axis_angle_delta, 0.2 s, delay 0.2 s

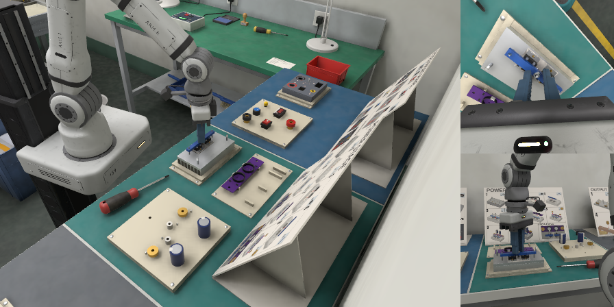R 426 79 75, 0 0 -100, -53 85 1, 18. Camera 790 -610 671, -28 71 -65, 92 39 3

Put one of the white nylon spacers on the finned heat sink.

position: 0.8 -3.8 1.9; rotation: 0.00 0.00 1.00 13.3; gripper: 1.7
